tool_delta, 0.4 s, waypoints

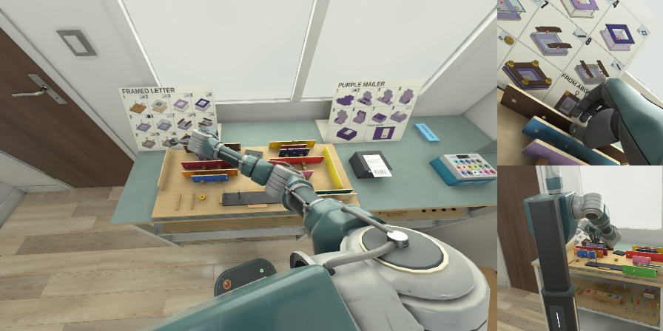R -199 603 534, -4 98 21, -5 -22 98, 9, tips 15 35 124, 21 59 125, 4 58 125, -12 59 122, -28 62 109. Base. Head -18 56. Camera 1465, 0 83 56, 100 0 0

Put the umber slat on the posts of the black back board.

R500498510t500500500i500500500m500500501r500500500l500500500 B500500500
